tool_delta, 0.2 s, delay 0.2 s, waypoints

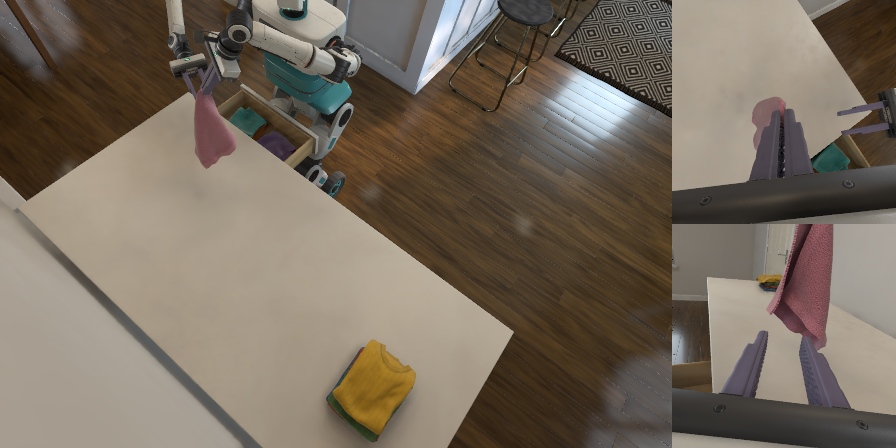R -393 1136 1127, 46 14 -88, -88 0 -47, 40. L -313 917 936, -49 87 2, -41 -25 88, 3. Base. Camera 2128, 8 88 47, 100 -9 0

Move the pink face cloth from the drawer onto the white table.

R497507503506502499500 L500500500500500499497 B499500500
